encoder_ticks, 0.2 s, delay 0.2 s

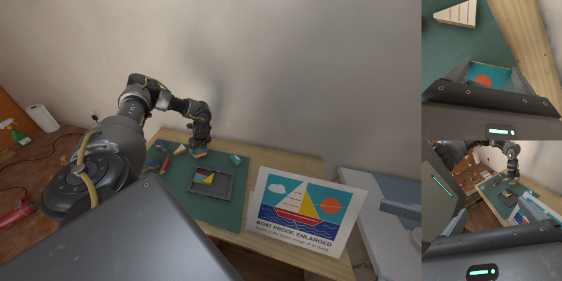R joints 132 51 -123 144 -2 13 -78, 324 -60 1398, -9 91 -41, 100 9 0, 110. L joints 91 61 -121 94 -63 -21 21, 485 555 1014, 13 30 -94, 97 -23 7, 90. Torso joints 931. Base. Camera 108 61 1634, 51 54 -67, 73 -69 0
3554,2627,645,3684,2024,2197,1162,110,3082,2740,675,3121,1327,1811,2288,90,931,0,0,2048

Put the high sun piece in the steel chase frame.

3555,2629,645,3682,2024,2201,1162,110,3119,2772,642,3347,1358,1712,2101,80,930,0,0,2048
